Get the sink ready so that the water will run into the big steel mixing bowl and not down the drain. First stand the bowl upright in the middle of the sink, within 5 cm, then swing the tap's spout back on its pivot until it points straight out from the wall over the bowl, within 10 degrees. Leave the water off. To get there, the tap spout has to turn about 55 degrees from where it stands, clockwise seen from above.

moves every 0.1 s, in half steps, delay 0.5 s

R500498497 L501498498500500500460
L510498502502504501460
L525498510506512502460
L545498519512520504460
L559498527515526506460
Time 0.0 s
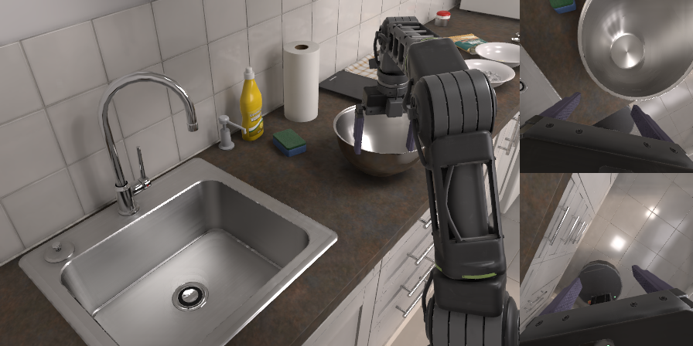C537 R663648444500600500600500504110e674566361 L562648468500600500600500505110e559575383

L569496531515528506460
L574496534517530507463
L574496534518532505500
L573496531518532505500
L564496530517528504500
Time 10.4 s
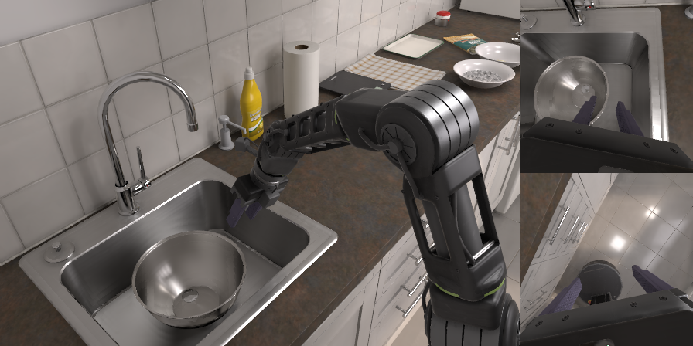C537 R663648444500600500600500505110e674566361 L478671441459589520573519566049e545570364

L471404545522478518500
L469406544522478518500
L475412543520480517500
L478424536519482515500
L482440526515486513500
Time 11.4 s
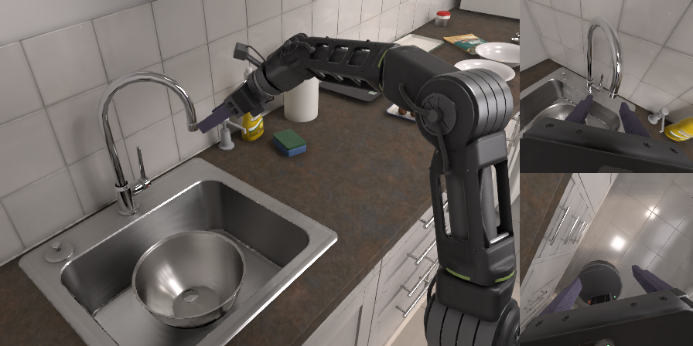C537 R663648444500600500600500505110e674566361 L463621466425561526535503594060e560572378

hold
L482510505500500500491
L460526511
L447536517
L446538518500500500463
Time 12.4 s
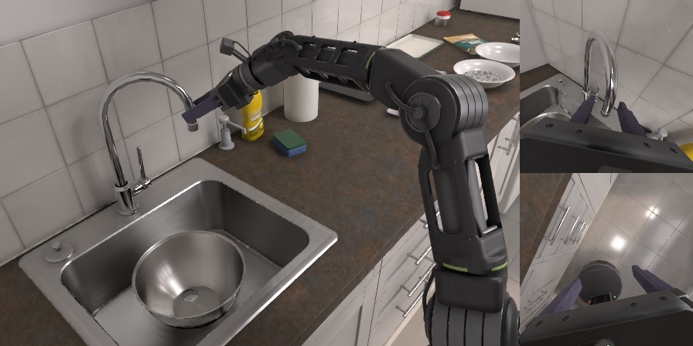C537 R663648444500600500600500505110e674566361 L452622473421556524529500596046e558577388

R500498497 L495502494
hold
L493502493
L492502490
L495502472
L497502452500496500500
L497502434
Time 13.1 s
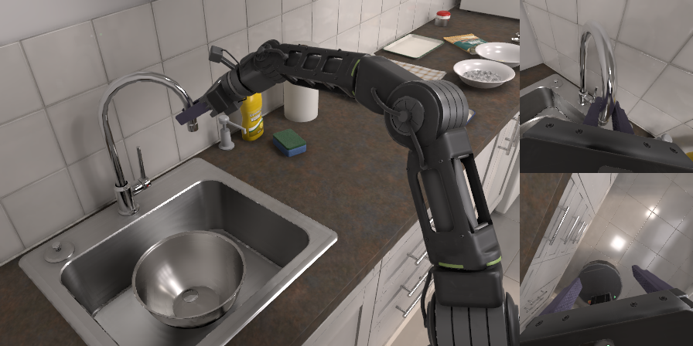C537 R663648444500600500600500505110e674566361 L447625475421556525530500595024e554582392

L495500426500494500500
R498500499 L491502423498494499500
L487502425498494499500
L483500427
R500498497 L480500427498494499500
L475500431500494500500
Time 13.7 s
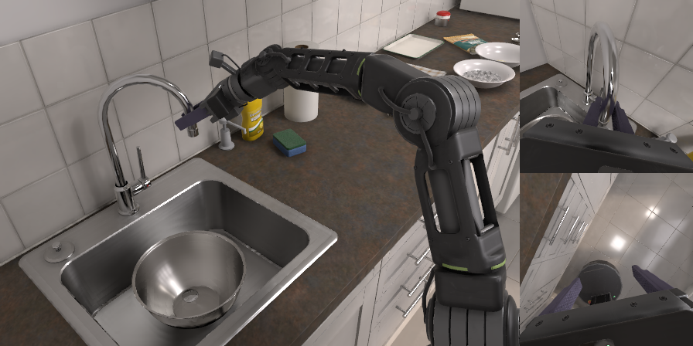C537 R663648444500600500600500505110e674566361 L448625468421556525529499596023e556577387

L473500435500494500500
L469500439
L468500444501496498500
L472500456501496498500
L482500470500496500500
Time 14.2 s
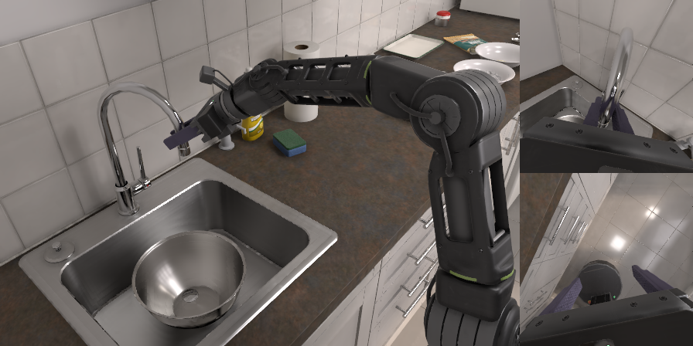C537 R663648444500600500600500505110e674566361 L444625449420556521526500597023e558571376

L491498484
L499498492
hold
R502498497
L502498497501500498518
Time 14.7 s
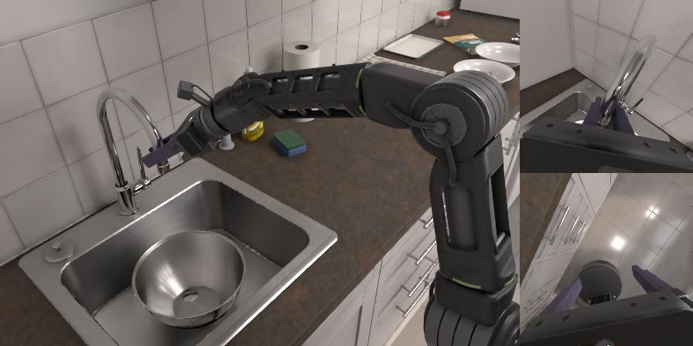C537 R663648444500600500600500504110e674566361 L436626434419556519523500597024e555569369

hold
hold
hold
hold
hold
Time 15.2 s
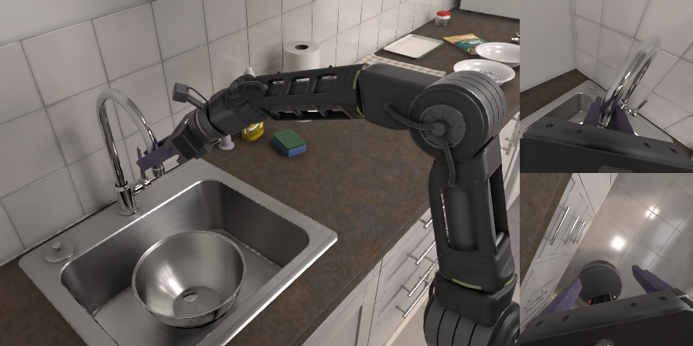C537 R663648444500600500600500505110e674566361 L434626432419556518522500598024e555569369

hold
hold
L504496498499500502533
L525492493
L550484488
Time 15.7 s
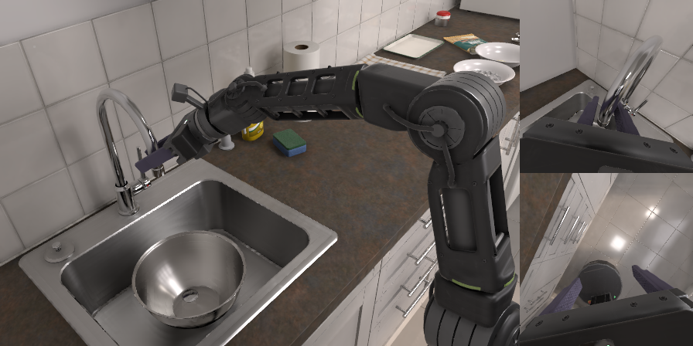C537 R663648444500600500600500505110e674566361 L435626432419556518522500598039e554569368

L575476484
L588472479
L586472477
L575476479
L557482484
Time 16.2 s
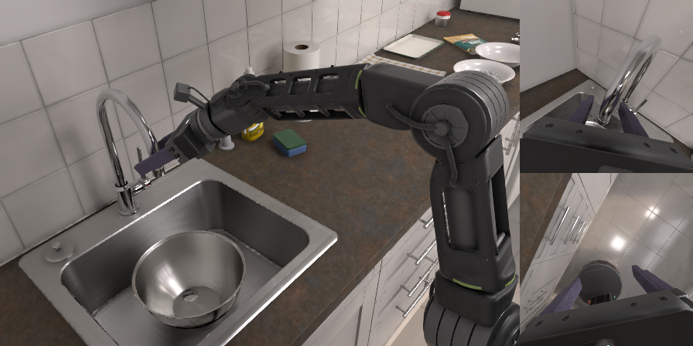C537 R663648444500600500600500505110e674566361 L436625432419556518522501598059e557569368

L538488490
L519494494501498498500
hold
L501498498500500500500
hold
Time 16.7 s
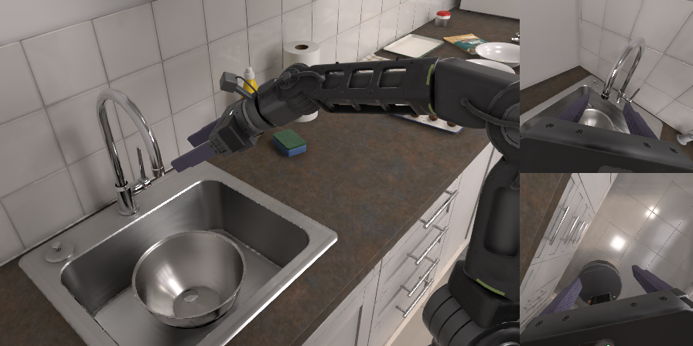C537 R663648444500600500600500505110e674566361 L458619427419555518522500598075e576566361

hold
hold
hold
hold
hold
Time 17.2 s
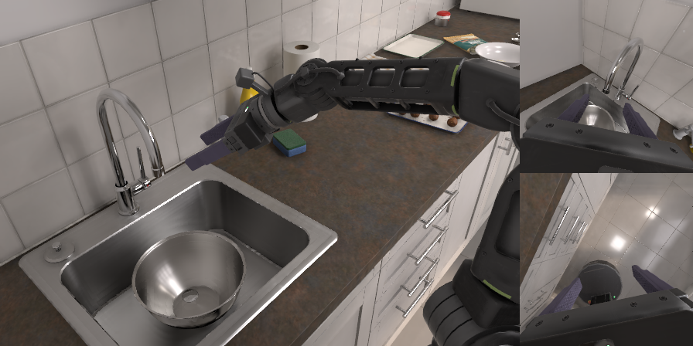C537 R663648444500600500600500505110e674566361 L463617426419556518521500598075e581567359

hold
hold
hold
hold
hold
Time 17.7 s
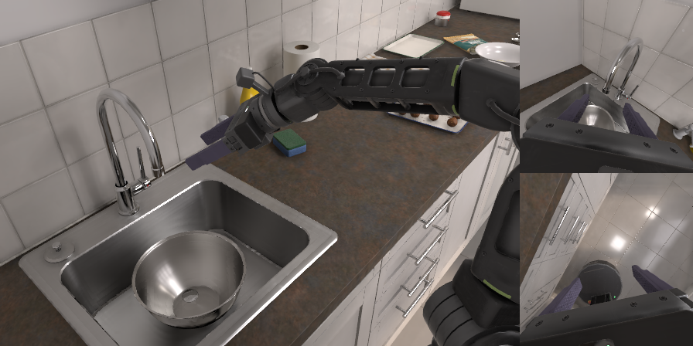C537 R663648444500600500600500505110e674566361 L463617426419556518521500598075e581567359

hold
hold
hold
hold
hold
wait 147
done
